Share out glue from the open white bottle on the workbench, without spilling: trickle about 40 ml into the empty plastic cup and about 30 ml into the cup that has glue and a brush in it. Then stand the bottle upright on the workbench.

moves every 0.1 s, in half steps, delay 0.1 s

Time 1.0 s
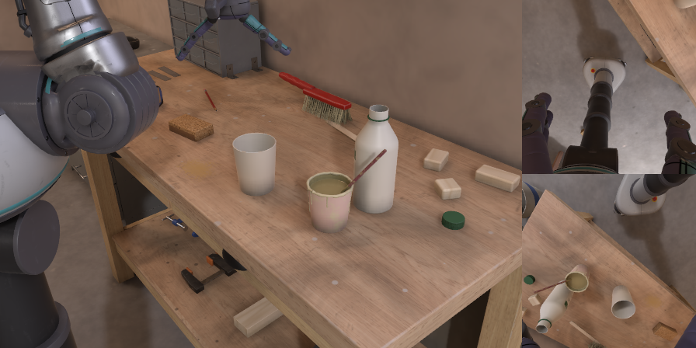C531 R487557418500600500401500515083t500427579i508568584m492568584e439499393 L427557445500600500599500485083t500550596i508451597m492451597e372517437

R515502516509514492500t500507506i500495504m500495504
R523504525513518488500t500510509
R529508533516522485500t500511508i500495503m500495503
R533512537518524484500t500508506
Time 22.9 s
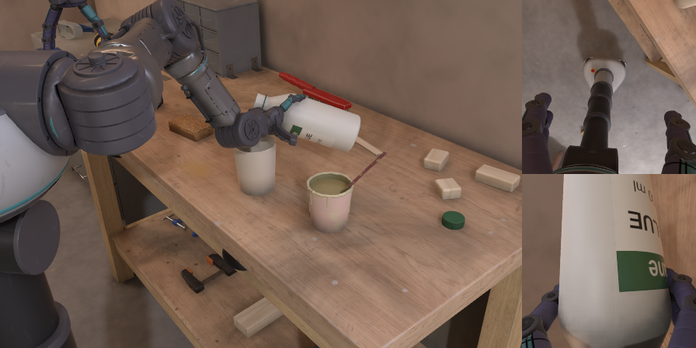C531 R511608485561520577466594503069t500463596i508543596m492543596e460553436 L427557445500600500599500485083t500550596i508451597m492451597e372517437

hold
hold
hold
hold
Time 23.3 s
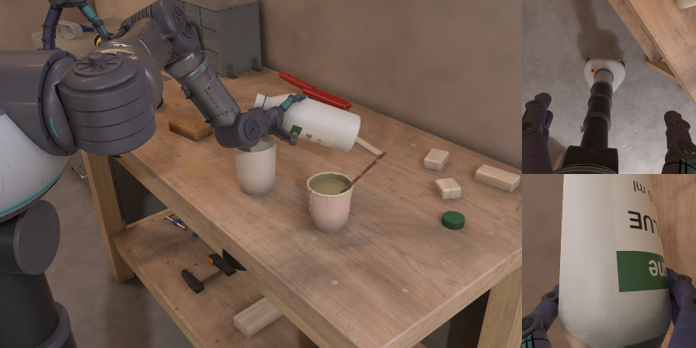C531 R511608485561520577466594503069t500463596i508543596m492543596e460553436 L427557445500600500599500485083t500550596i508451597m492451597e372517437

R500500500499500487500
R500504500499500477500
R499504499497500473500
R499502499497500473500
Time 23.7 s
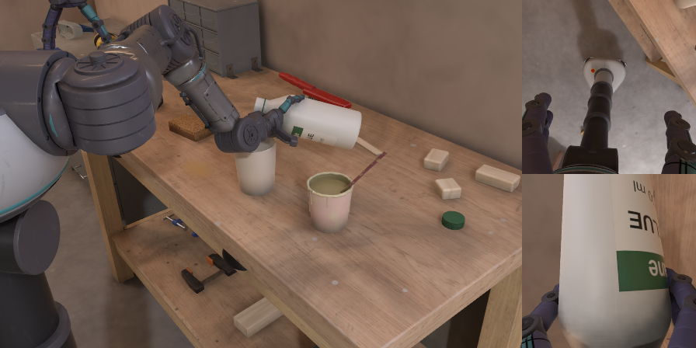C531 R511609485563513576479598501069t500463596i508543596m492543596e458557436 L427557445500600500599500485083t500550596i508451597m492451597e372517437

R499500499499500474500
R496500498499500477500
R496496498500500479500
R497492500500500482500
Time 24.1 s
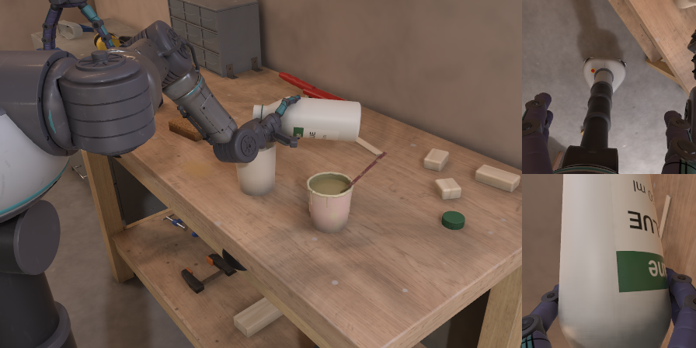C531 R510609485565504576494600500069t500463596i508543596m492542596e457561435 L427557445500600500599500485083t500550596i508451597m492451597e372517437

R497490500498500486500
R499492499498500489500
hold
hold
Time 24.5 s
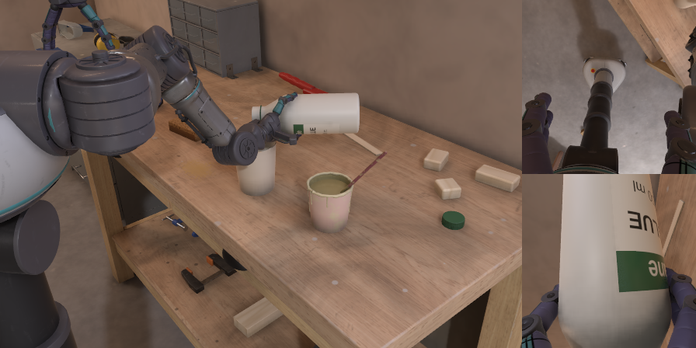C531 R510608485565498576503600499069t500463596i508543596m492542596e456563435 L427557445500600500599500485083t500550596i508451597m492451597e372517437

hold
hold
R501502499502500511500
R501506499503500527500
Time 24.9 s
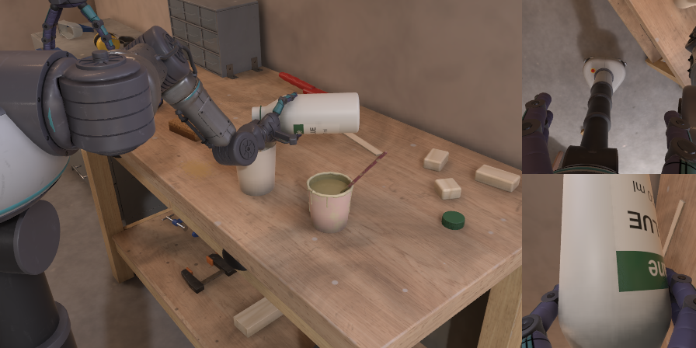C531 R510609485565501576499600500069t500463596i508543596m492542596e456562435 L427557445500600500599500485083t500550596i508451597m492451597e372517437

R501502499504500531500
R501496499504500529500
R501492499503500527500
R501490499501500526500
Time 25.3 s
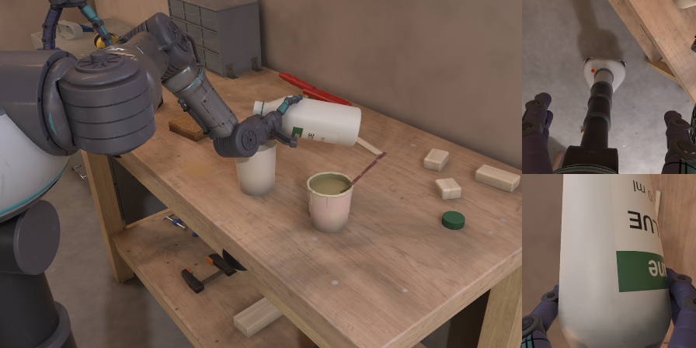C531 R511609485563512576479598502069t500463596i508543596m492542596e458558436 L427557445500600500599500485083t500550596i508451597m492451597e372517437

R499492499500500518500
R499494499501500510500
hold
hold
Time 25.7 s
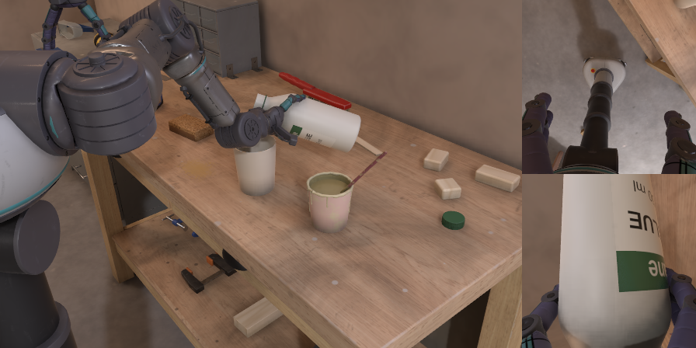C531 R511608485561520576466594503069t500463596i508543596m492542596e459553436 L427557445500600500599500485083t500550596i508451597m492451597e372517437

hold
hold
hold
hold
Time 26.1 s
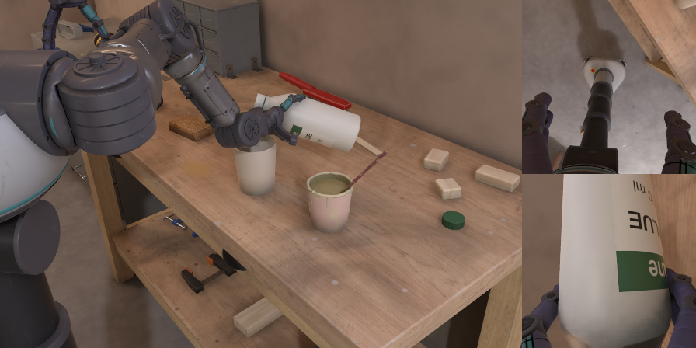C531 R511608485561520576466594503069t500463596i508543596m492542596e459553436 L427557445500600500599500485083t500550596i508451597m492451597e372517437

hold
hold
hold
hold
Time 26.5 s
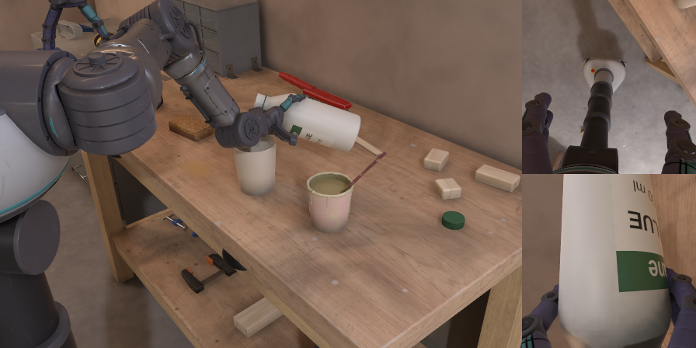C531 R511608485561520577466594503069t500463596i508543596m492542596e459553436 L427557445500600500599500485083t500550596i508451597m492451597e372517437

hold
hold
hold
hold
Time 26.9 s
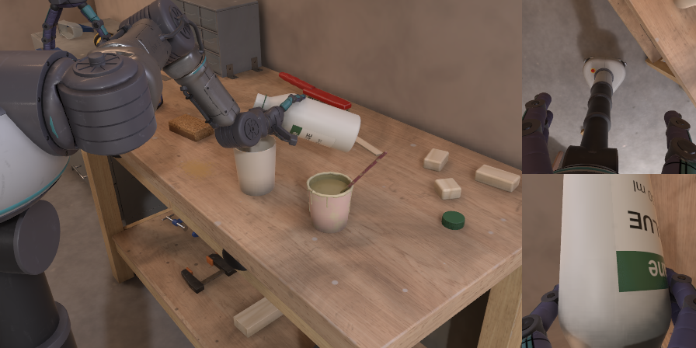C531 R511608485561520577466594503069t500463596i508543596m492542596e459553436 L427557445500600500599500485083t500550596i508451597m492451597e372517437

hold
hold
hold
R495482488500508503500
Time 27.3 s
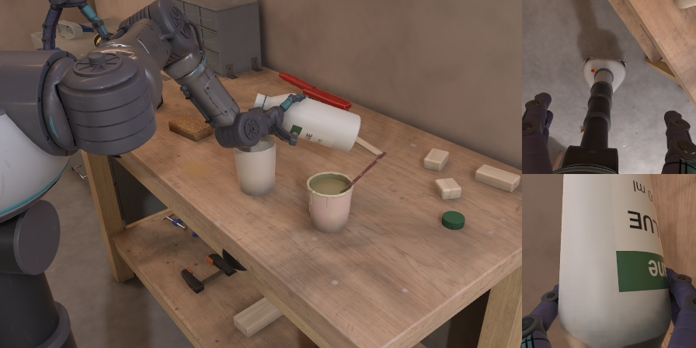C531 R511608485561520577466594503069t500463596i508543596m492542596e459553436 L427557445500600500599500485083t500550596i508451597m492451597e372517437

R490464477501516507500
R485456465504524510500e483440493
R482454455504530510500e492432488
R480458451504534510500e500434484
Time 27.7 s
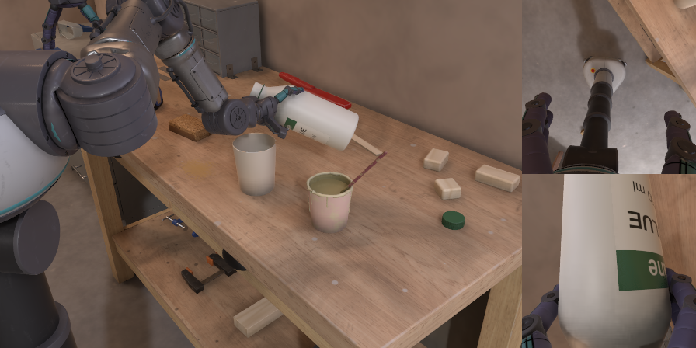C531 R508600478572524565460591511069t500463596i508543596m492542596e456540434 L427557445500600500599500485083t500550596i508451597m492451597e372518437

R478466448504534510500e497444484
R478474445504534507500e501456486
R479482443502534506500e499466487
R481490442503534503500
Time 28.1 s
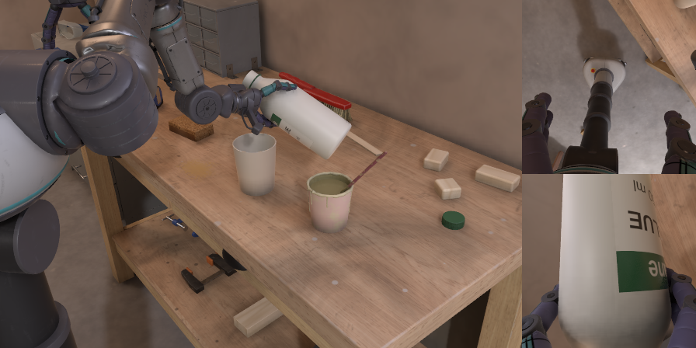C531 R503594465585528545458587524069t500463596i508543596m492542596e456530431 L427557445500600500599500485083t500550596i508451597m492451597e372517437

R485496441503534503500
R488502441501534501500 L499498499
R494510442500534500500
R501516443500536497500
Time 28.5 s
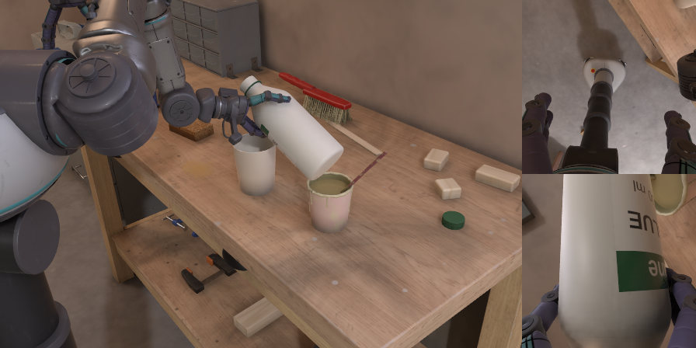C531 R501595454592529526463586534069t500463596i508543596m492542596e454528430 L427557445500600500599500485083t500550596i508451597m492451597e372517437

R506520447497536497500
R513522448496534496500
R521524452495534497500e531528510
R531528457493534495500
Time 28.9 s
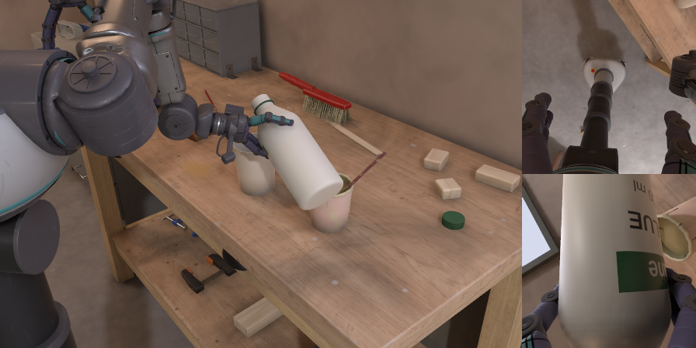C531 R504601440596528496476588542069t500463596i508543596m492542596e457534433 L427557445500600500599500485083t500550596i508451597m492451597e372517437

R541530461490534495500
R549530468488532495500
R554528474488530495500
R555526481489528496500
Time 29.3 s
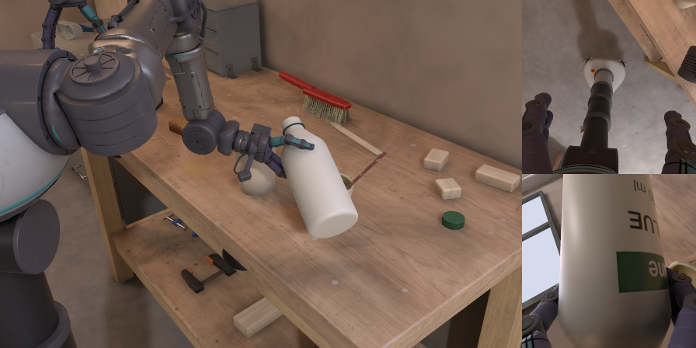C531 R515608433593523471490591540069t500463596i508543596m492542596e466544434 L427557445500600500599500485083t500550596i508451597m492451597e372517437

R552522486490524498500
R547516490490518498500
R539510495492514499500
R521504497
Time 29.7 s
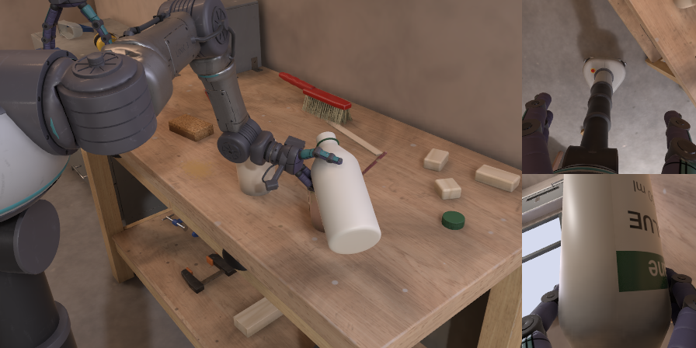C531 R524612430588520457496593535069t500463596i508543596m492542596e473550433 L427557445500600500599500485083t500550596i508451597m492451597e372517437

hold
R499498499497500500500
hold
hold
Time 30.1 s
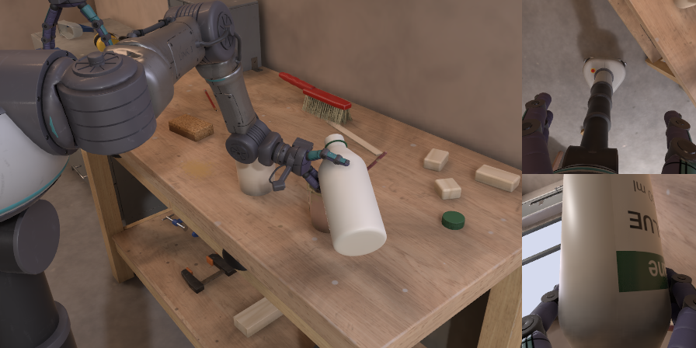C531 R526612430587520455496594534069t500463596i508543596m492542596e475552433 L427557445500600500599500485083t500550596i508451597m492451597e372517437

hold
hold
hold
hold
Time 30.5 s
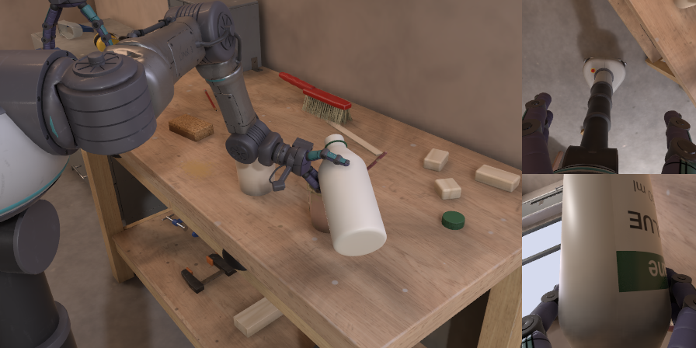C531 R526612430587520455496594534069t500463596i508543596m492542596e475552433 L427557445500600500599500485083t500550596i508451597m492451597e372517437

hold
hold
R500502500487500498500
R499506499475500496500
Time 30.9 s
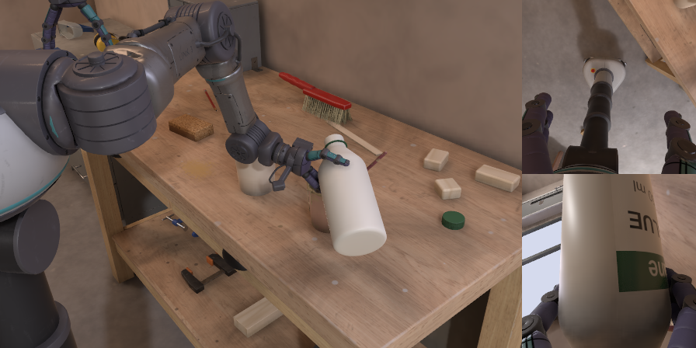C531 R526612430587518454497595531069t500463596i508543596m492542596e475554433 L427557445500600500599500485083t500550596i508451597m492451597e372517437

R497504500470500497500
R499502501470500497500
R499500501473500497500
R499498501476500497500
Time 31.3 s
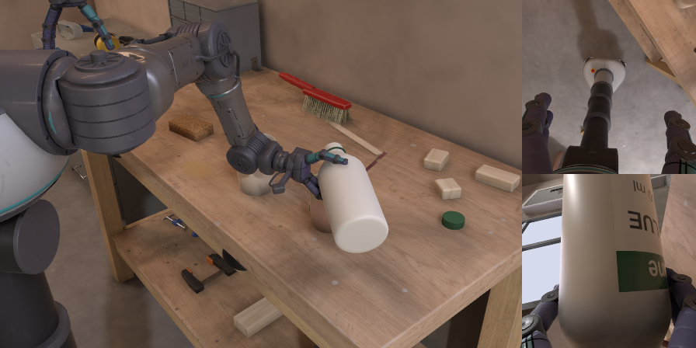C531 R526613430587507451499599513069t500463596i508543596m492542596e474559433 L427557445500600500599500485083t500550596i508451597m492451597e372517437

R500494503477500499500
R500490503480500499500
R499490501485500498500
R500492500489500496500
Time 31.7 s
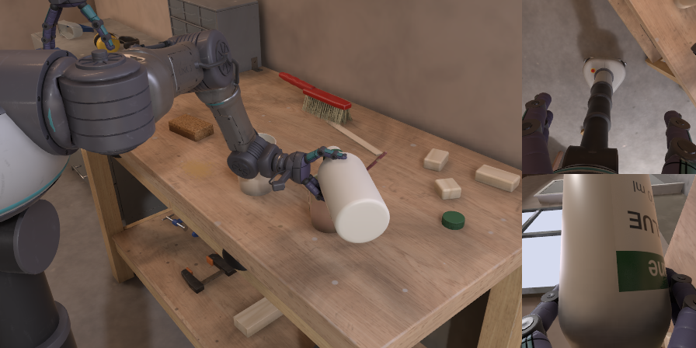C531 R526612431587499451500600498069t500463596i508543596m492542596e473562433 L427557445500600500599500485083t500550596i508451597m492451597e372517437

R500496500493500498500
hold
hold
hold
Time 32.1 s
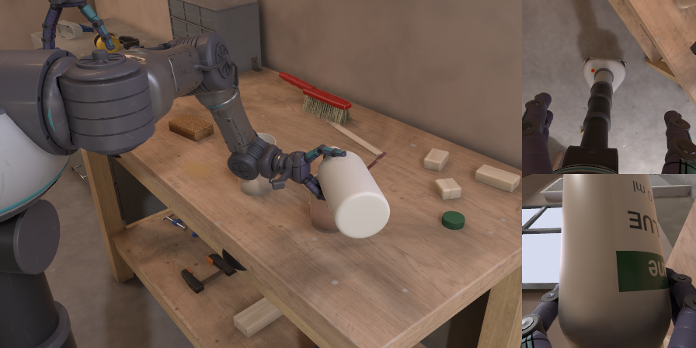C531 R526612431587496451501600494069t500463596i508543596m492542596e473563433 L427557445500600500599500485083t500550596i508451597m492451597e372517437

hold
hold
hold
hold
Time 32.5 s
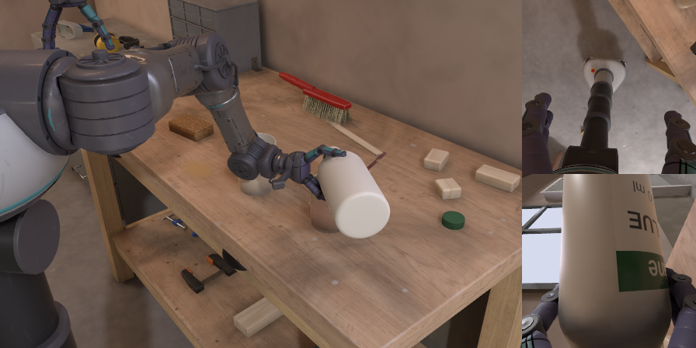C531 R526612431587496451501600494069t500463596i508543596m492542596e473563433 L427557445500600500599500485083t500550596i508451597m492451597e372517437

hold
hold
hold
hold
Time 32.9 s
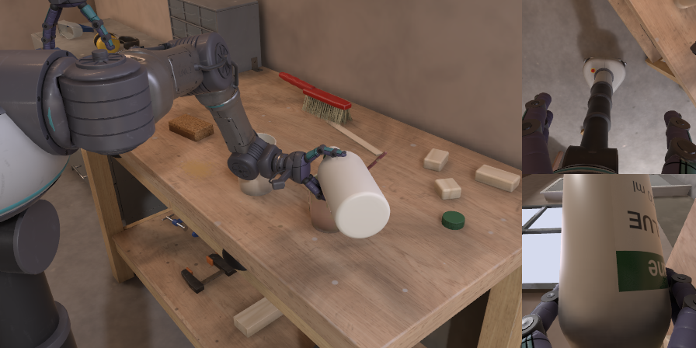C531 R526612431587496451501600494069t500463596i508543596m492542596e473563433 L427557445500600500599500485083t500550596i508451597m492451597e372517437

hold
hold
hold
hold
